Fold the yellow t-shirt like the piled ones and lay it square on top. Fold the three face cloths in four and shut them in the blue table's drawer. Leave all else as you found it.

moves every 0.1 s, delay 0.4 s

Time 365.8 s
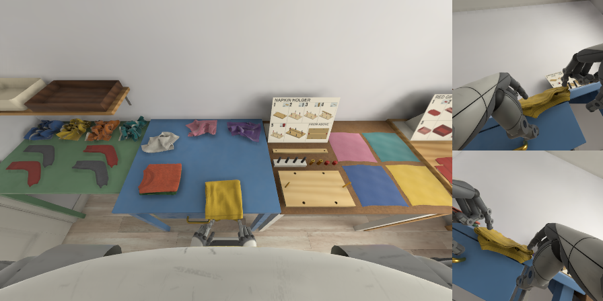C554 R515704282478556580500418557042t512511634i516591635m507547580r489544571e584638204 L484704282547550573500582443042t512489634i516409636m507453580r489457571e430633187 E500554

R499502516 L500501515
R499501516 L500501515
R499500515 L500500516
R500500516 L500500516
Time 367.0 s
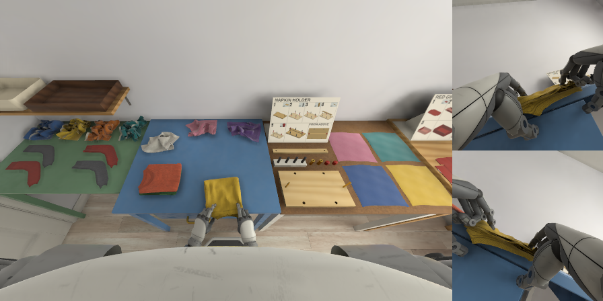C555 R515705301479556580500418557040t512512634i516589635m507547580r489544571e583642216 L485705300547550573500582443040t512488634i516411636m507453579r489457571e432639198 E500554

Rt500499500i500505500m500500501r500500501 Lt500502500i500495500m500500501r500500501
Lm500500501
Ri499506500
Rt500498500i499500500r500500501 Li500500501
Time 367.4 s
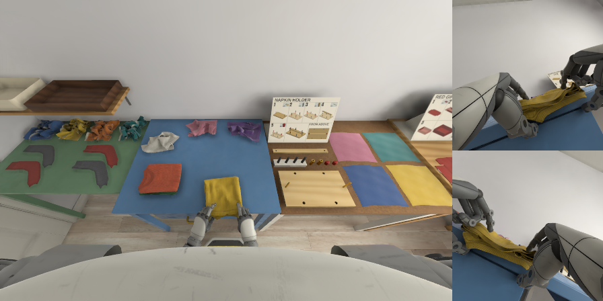C554 R515701301479556580500418558034t513514634i517583635m507547578r489544569e585641214 L485701301547551573500582443035t513486634i516416635m507453579r489456571e432638196 E500554

Rt500504500i500493500 L500499499t500495500i500506500m500500499r500500499
R500499499t501508499i501491499m500500497r500500498 Lt501490499i501512499m500500497r500500497
R500499498t501508499r500500497 L499499499t501489499i501511498m500500496
R500498498t500508499i500495499m500500496r500500497 L499499499t500493500i500505500r500500497
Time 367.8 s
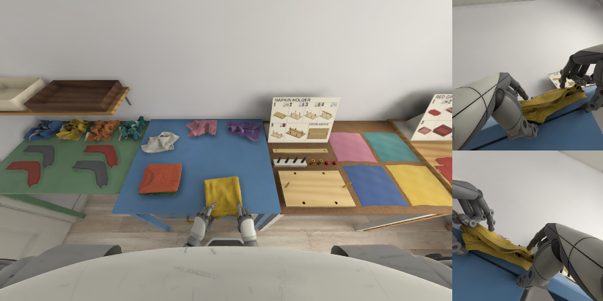C555 R515701301479556580500418558039t512512634i516588636m507547580r489544571e585641214 L485701301547551573500582443039t512487634i516412635m507453580r489456571e432638196 E500554

Rt500506500i500496500m500500497r500500497 L499498499t500494500i500503500m500500497r500500497
R500499499t500506500i500496500m500500497r500501497 L500498499t500495500m500500497
Rt500506500i500496500 L500499499t500493499i500504499r500499498
R500499499t500507500i500496500 L500499499t500493500i500504500m500500499
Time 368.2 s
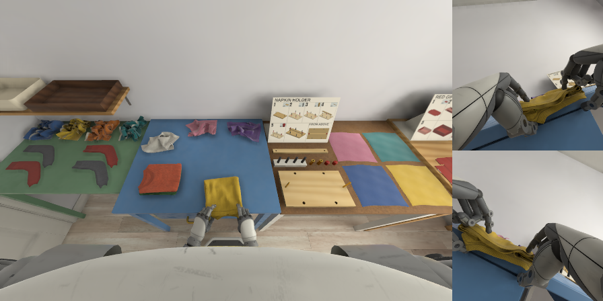C554 R515701301479556580500418557030t513517634i517580635m507547577r489544569e585641214 L485701300547551573500582443026t514481633i517424634m507453577r489456569e432638196 E500554

R500499499t500507499i500496499 L499499499t500492499i500504500
R500499498t500507499i500496500 L499499498t500491499i500505500
Rt500507499i500496500 Lt501491498m500500499r500500499
R500500499t500506499 L500499499t500494499
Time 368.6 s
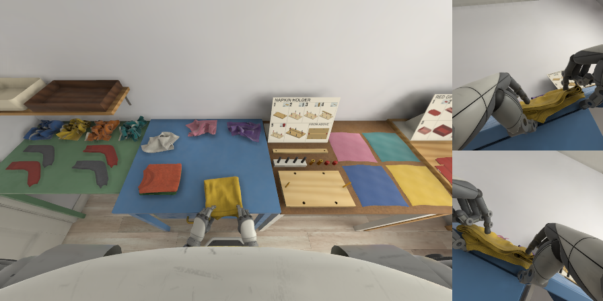C554 R515700300479556580500418558024t514521634i517575635m507547574r489544566e585641213 L485700300547551573500582443023t514478634i517426634m507453574r489456566e432637195 E500554

R500500499t500505500i500496500 L500499499t500495500i500503500
R500500499t500505499i500496499 L500500499t500496500m500500501r500500501
R500500499t500505499 Lt500496500i500503500
R500500498t500505499i500496499 L499500499t500495499i500504499
